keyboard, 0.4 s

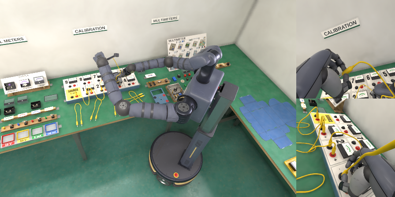R -173 1271 1135, -15 94 -30, -91 -1 41, 7, tips 17 31 106, 18 63 108, 6 43 77, -10 40 67, -22 39 59. L -232 974 1089, 10 90 43, 53 32 -79, 0, tips 18 -35 105, 19 -55 107, 7 -45 63, -10 -43 56, -22 -41 51. Base. Camera 1343, 6 78 62, 100 -8 0

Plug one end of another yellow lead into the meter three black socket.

R> d2 r9 w2 i4 l2 x1 middle 0 0 -1 B 0 0 0.1
